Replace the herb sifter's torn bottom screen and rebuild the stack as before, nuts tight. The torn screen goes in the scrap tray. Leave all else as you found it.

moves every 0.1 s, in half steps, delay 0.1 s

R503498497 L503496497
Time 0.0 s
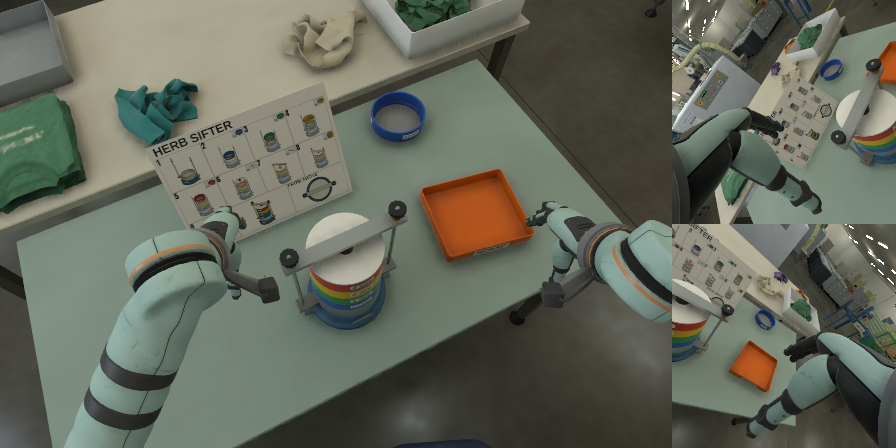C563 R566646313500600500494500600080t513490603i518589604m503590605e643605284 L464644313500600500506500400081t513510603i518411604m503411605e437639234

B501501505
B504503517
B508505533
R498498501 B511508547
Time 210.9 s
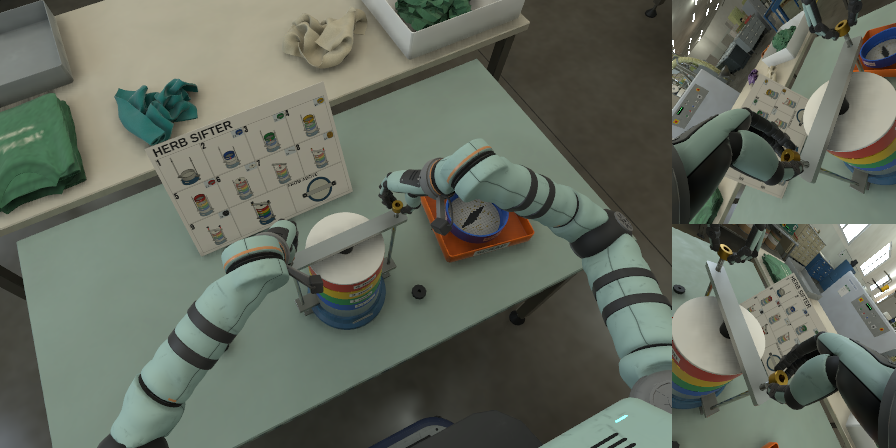C563 R524685355499600499418500557014t513528603i517555605m503554604e607679335 L476685332500600500492500400014t513475604i518449605m503448605e432663252

R501498498 L501498498
hold
hold
R501508498t502507498m500498500 L501508498
R501518498 L501516498
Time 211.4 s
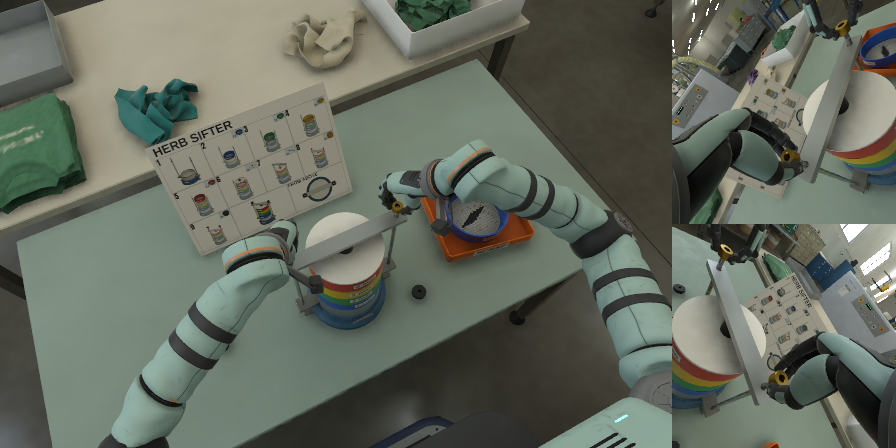C563 R524686355499600500418500557014t513528603i517554605m503554604e607680335 L476686332500600500492500400014t513475604i518449605m503448605e432664252

R501514498 L501512498
R500504500 L500504500
R501500498 L499500497
R500500496 L500500496
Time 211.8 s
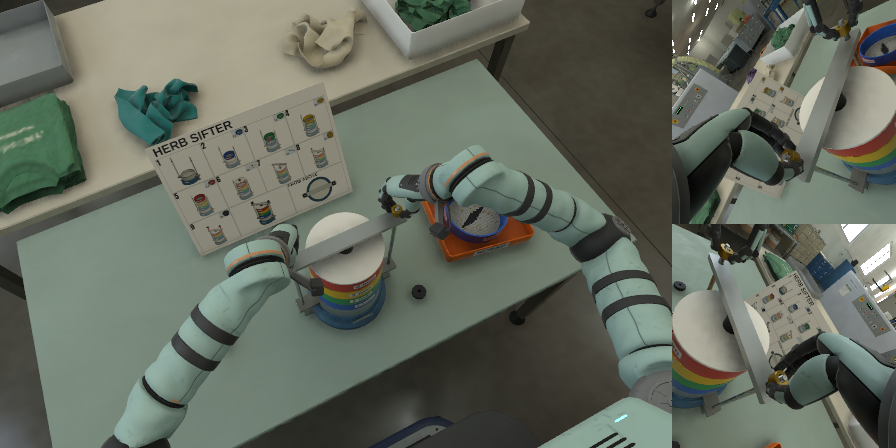C563 R524689355499600500418500557014t514528603i517554605m503554605e607682334 L476688333500600500492500400014t513475604i518450605m503449605e432665251

R500500496 L500500496
R502500496 L502500496
L504498497
R504498497 L504498497
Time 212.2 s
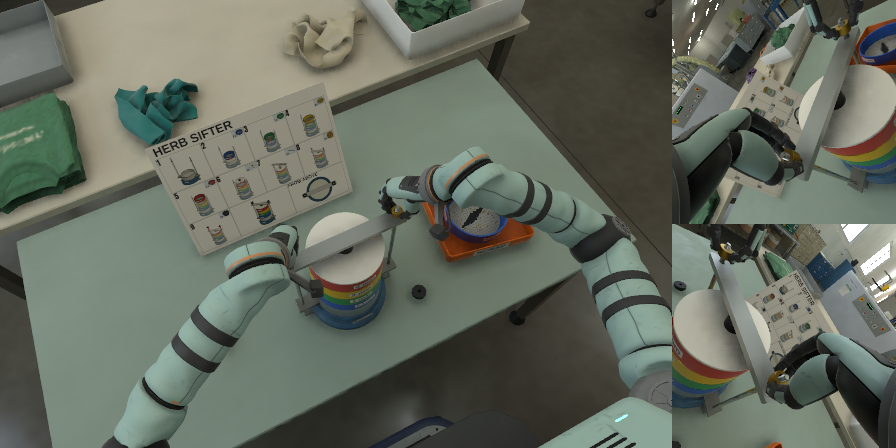C563 R524689355499600499418500557014t514528603i517554605m503554605e608682334 L476689332500600500492500400014t513475604i518450605m503448605e432666251

R503498499 L503498499
R502498501t500508498i500494499 L502498501
R500498500 L500498500
R498500499 L498500499
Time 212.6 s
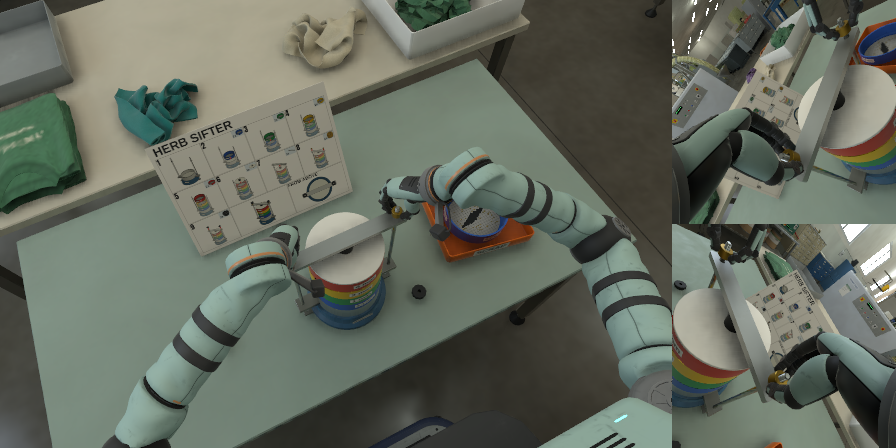C563 R525690355499600499418500557014t514528603i517555605m503554605e608682334 L476689333500600500492500400014t513475604i518450605m503449605e432666251

R499508497 L499508497
R502514496 L502514496
R502510496t500509498i500494498m500497499 L501510498
hold
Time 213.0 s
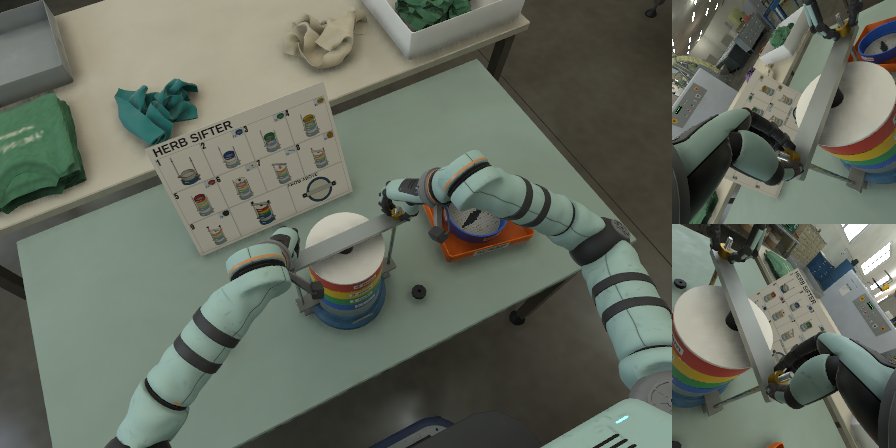C563 R524692355499600500418500557014t513528604i518554605m503554605e608684333 L476692332500600500492500400014t513475604i518450605m503448605e432667251

Lt500491498
Lt501490497
Rt500506498i500495499m500498499 Lt500492498i499504499
Rt500502500i500498500m500499500 Lt500497500i500501500m500501500
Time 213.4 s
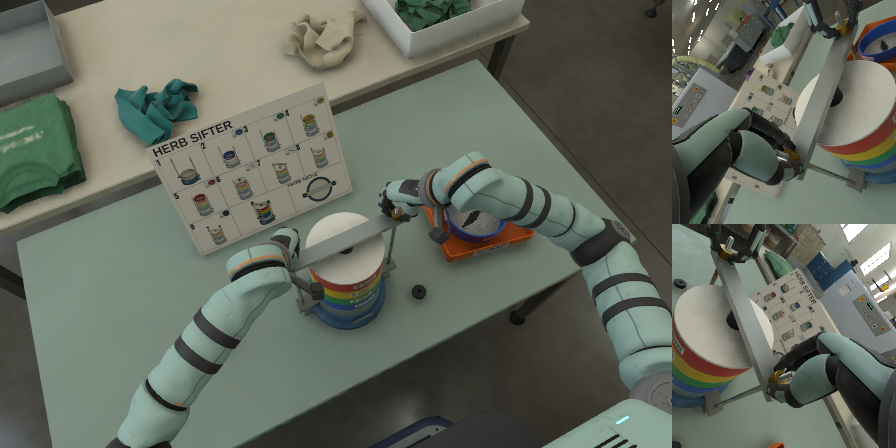C563 R525692355499600500418499557013t513528604i518554605m503554605e608684333 L476692332500600500492500400013t513475604i518450605m503448605e432667251

R501502498500502500500t500499500i500501500m500501500 L501500498500502500500t500501500i500499500m500499500
Rt500499500i500502500m500502500 Lt500502500
Rt500498500i500503500m500503500 Lt500502500i500498500m500498500
Rt500497500i500503500m500503500 Lt500503500i500497500m500497500
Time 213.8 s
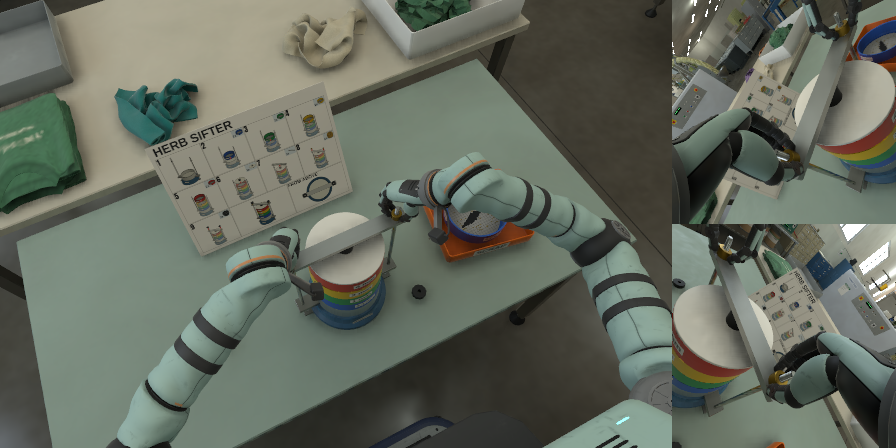C563 R524692355499600500418499558015t512527604i518555605m503555605e608684333 L476692332500600500491500400016t513476605i518449605m503447605e432667251

R500498500t500492500i500507500m500506500e492504498 L501496498t500506500i500492500m500493500
R500480500t501484500i500514500m500513500e490492502 L501480498t500513500i500484500m500486500
R501460498500498500500t501485500i499515500m501512500e489476508 L500460500t500510500i500485500m500487500
R503444495500496500500t500491500i500506500m501506500e490464511 L495454497500498500500t500506500i500491500m500492500
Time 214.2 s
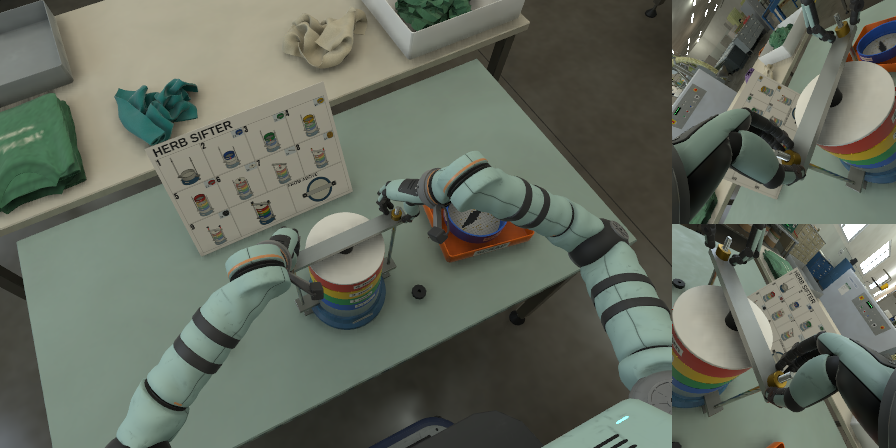C563 R524691355499600500418499558028t512520604i518562605m503561605e607684333 L476691332500600500491500400028t513482605i518442605m503441605e432666251

R506440487500494500500t500497500i500500501e493460510 L484468497
R518462457500488500500i500497500e512478503 L464512501
R527498429500482500500i500498500e530506496 L446558501i500501500
R530538430501480498500e536538488 L440578501
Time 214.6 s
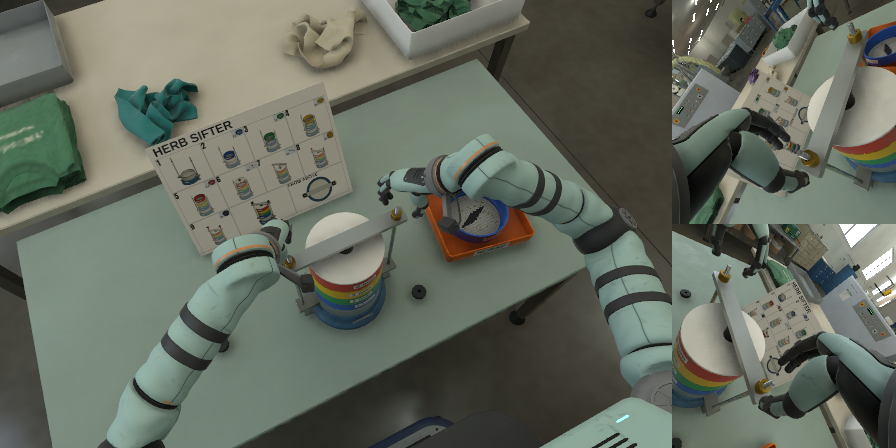C563 R527681349499600500414499551043t513511604i518567605m504567605e610677335 L470689333500600500492500400043t513488605i518433605m503433605e431667248

R530570445498480499500e537564478 L439582498
R527590466498480499500e536582466 L442584493
R526598481498480499500e531588457 L445584485499498502500
R524600491500480500500e528586449 L447582477499490502500
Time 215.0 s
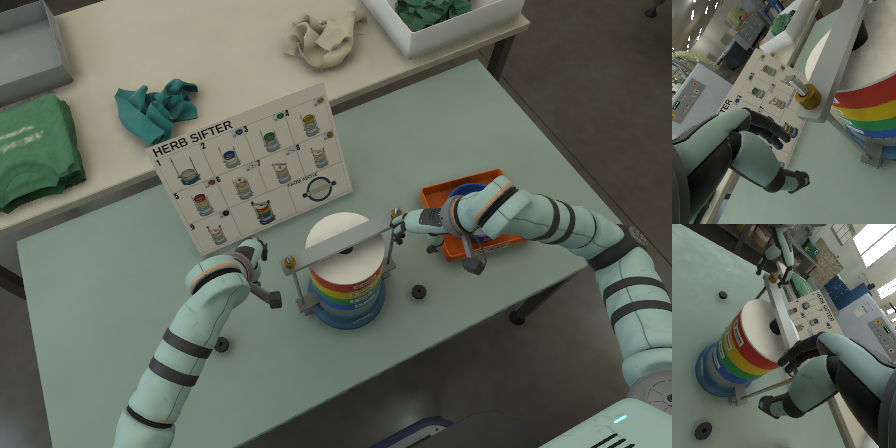C563 R532695339499600500408500539043t513512604i518567605m504567605e617689330 L458705333501600500492500400042t513488605i518434605m503433605e429676242

R521600497500478500500e523580447 L447582471502482501500
R520600500501478498500e519570445 L450580466502478501500
R518602504501480498500e516562446 L450582461500476500500
R519600507500480500500e513554449 L451580459500476500500
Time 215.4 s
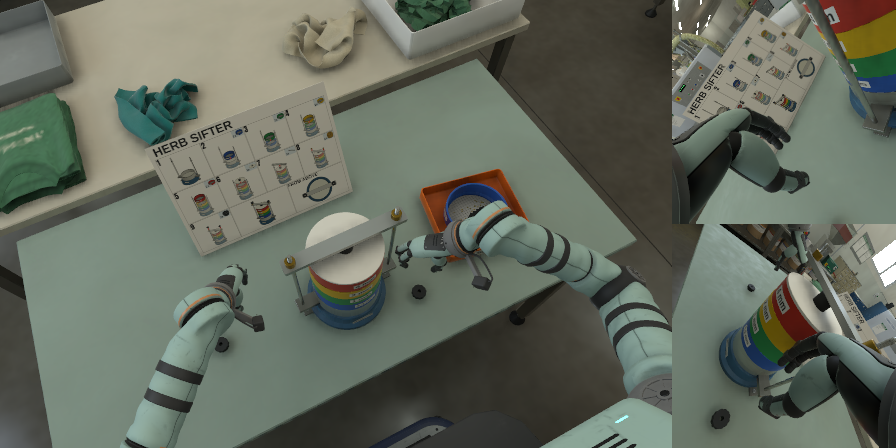C563 R537717339500600500403500524043t513512604i518567605m504567605e623707319 L446724327500600500503500400042t513488605i518434605m503433605e428684232

R519600507500480500500e509548451 L451580457500476500500
R519600507503480499500e505540456 L453578458499476502500
R516596508503480499500e500532462 L457578460499476502500
R514578504500484500500 L469566468502478501500
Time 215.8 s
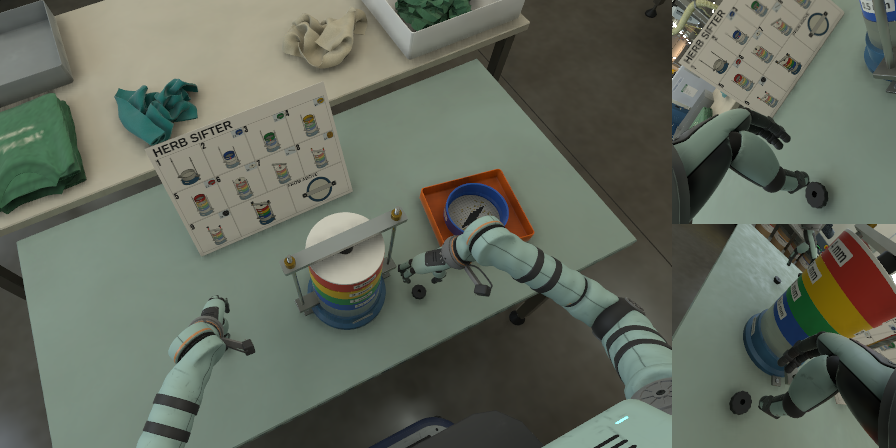C563 R541741340500600500400500509043t513512604i518567605m504567605e625717308 L435743318500600500522500402042t513488605i518434605m503433605e428691222

R510556502500488500500 L480548477502482501500
R506528501 L488524488499488502500
R503506499
hold
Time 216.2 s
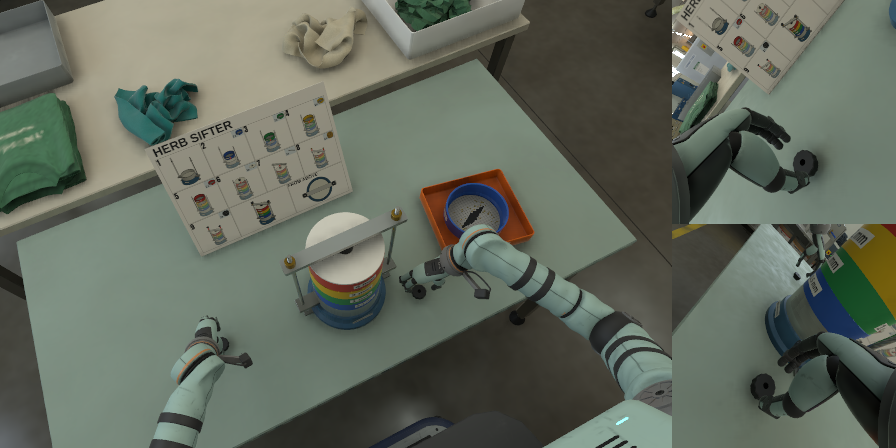C563 R543754341500600499400500499043t513512604i518567605m504567605e625721303 L429754313500600500535500406042t513488605i518434605m503433605e430697218

hold
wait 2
R502496501 L503496499
hold
hold
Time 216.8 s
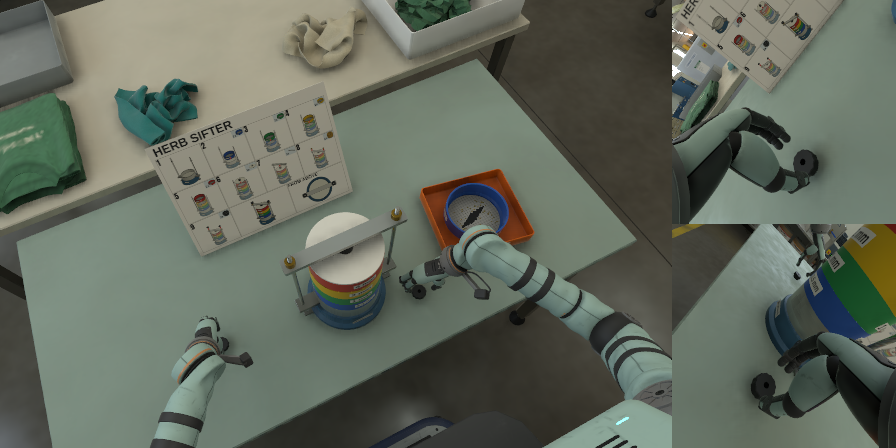C563 R543754341500600500400500499043t513512604i518567605m504567605e625721303 L430754313500600500535500406042t513488605i518434605m503433605e430697218

L503498499
hold
hold
R500514500 L501514498
R498532499 L501530498
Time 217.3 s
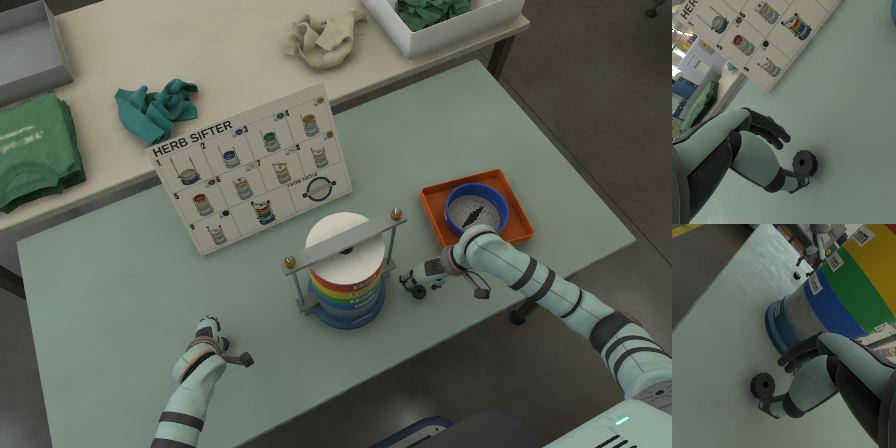C563 R543755342500600500400500499043t513512604i518567605m504567605e625721303 L430756313500600500535500406042t513488605i518434605m503433605e430698219

R498536499 L501534498
R500532500 L503530499
R503518499 L503516499
L501504498
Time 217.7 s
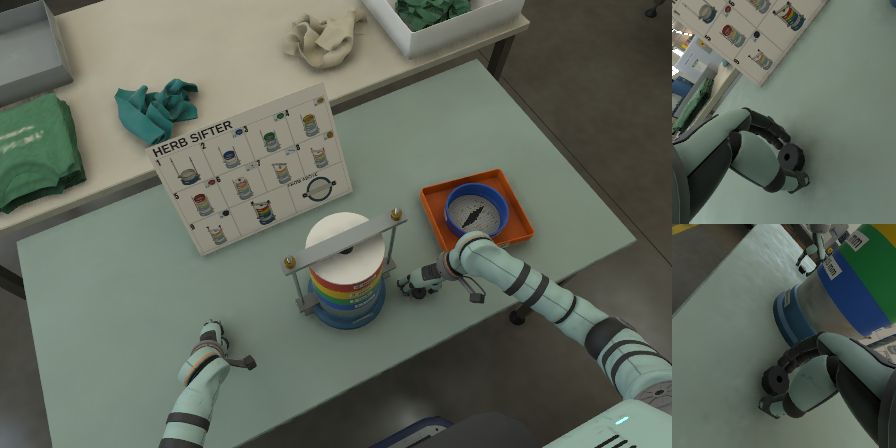C563 R542762342500600499400500499043t513512604i518567605m504567605e623723301 L430762313500600500535500406042t513488605i518434605m503433605e432701219

hold
hold
Rt500503500i500497500m500498500 L503496499500502500500t500497500i500503500m500503500
R500498500502502501500t500505500i500495500m500496500 Lt500495500i500505500m500505500
hold
